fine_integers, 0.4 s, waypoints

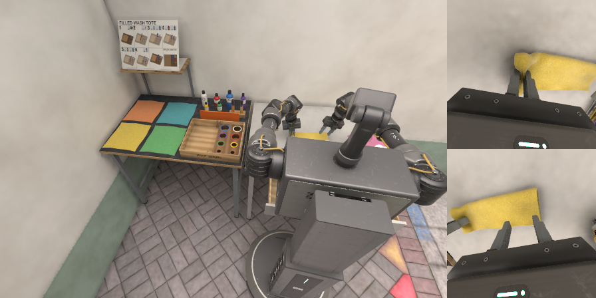R 692 -112 847, 4 23 -97, 12 -97 -22, 45. L 680 88 809, 6 -22 -97, 11 -97 22, 10. Base. Camera -435 239 1855, 64 20 -74, 23 -97 -6
69173,-11167,84707,-29081,-1676,-757,4524,67983,8818,80905,29139,1675,733,987,0,0,0

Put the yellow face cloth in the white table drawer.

69184,-11134,84691,-29083,-1676,-756,4524,67463,11065,80952,29154,1660,676,533,-1,-3,1
